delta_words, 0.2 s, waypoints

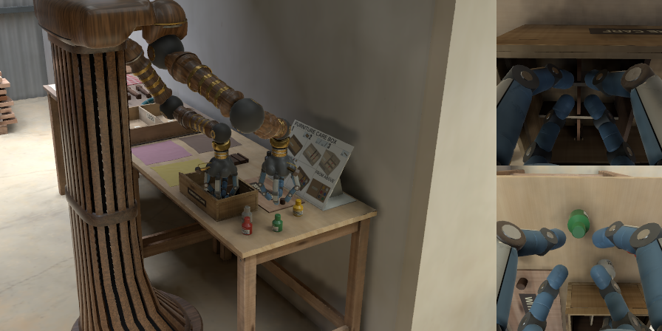R 127 1047 2181, 0 100 0, -98 0 21, 50, tips 0 -35 179, 35 0 179, 0 35 179, -35 0 179. L -101 1124 2344, 0 100 0, -98 0 21, 26, tips 0 23 179, 23 0 178, 0 -23 178, -23 0 178. Base. Camera 2045, 0 39 92, 100 -1 0

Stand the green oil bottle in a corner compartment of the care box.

R left 1 up 1 near 1 tipaway 0 open 1t500500500i500500500m500500500r500500500 L up 20 tipaway 0 open 1t500500500i501500500m500499500r500500500 B500500500
